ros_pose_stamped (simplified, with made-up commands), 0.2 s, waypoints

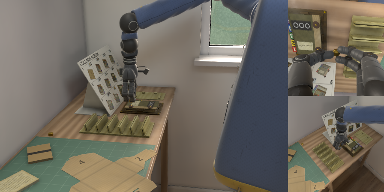R 756 -339 91, 0 0 -100, -37 93 0, 5, tips 0 -17 159, 15 13 161, -15 9 159. Base. Camera -86 861 654, 51 -79 -35, -85 -53 -2
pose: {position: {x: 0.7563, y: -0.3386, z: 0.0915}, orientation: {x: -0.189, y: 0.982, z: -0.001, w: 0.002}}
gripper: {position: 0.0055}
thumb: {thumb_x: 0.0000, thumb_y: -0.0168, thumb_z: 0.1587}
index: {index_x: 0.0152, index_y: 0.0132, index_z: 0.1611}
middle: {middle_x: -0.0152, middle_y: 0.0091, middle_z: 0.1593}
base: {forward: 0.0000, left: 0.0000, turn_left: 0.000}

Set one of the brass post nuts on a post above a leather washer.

pose: {position: {x: 0.7375, y: -0.3869, z: 0.0849}, orientation: {x: -0.188, y: 0.982, z: -0.002, w: 0.000}}
gripper: {position: 0.0000}
thumb: {thumb_x: 0.0000, thumb_y: -0.0113, thumb_z: 0.1556}
index: {index_x: 0.0152, index_y: 0.0068, index_z: 0.1577}
middle: {middle_x: -0.0152, middle_y: 0.0082, middle_z: 0.1590}
